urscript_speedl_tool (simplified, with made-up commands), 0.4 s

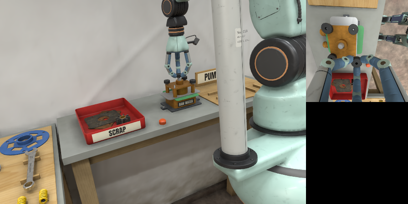R 80 257 898, 1 100 -1, -6 -1 -100, 19, tips 0 -18 146, 14 8 146, -15 9 146. Base. Camera 408, -3 38 92, 100 9 0

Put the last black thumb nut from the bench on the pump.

speedl(in_tool([-0.042, -0.011, 0.033, 0.02, 0.01, -0.99]), a=5)
rq_move(248)
set_thumb([0.000, 0.000, 0.000])
set_index([0.000, 0.000, 0.000])
set_middle([0.000, 0.000, 0.000])
set_base([0.000, 0.000, 0.000])
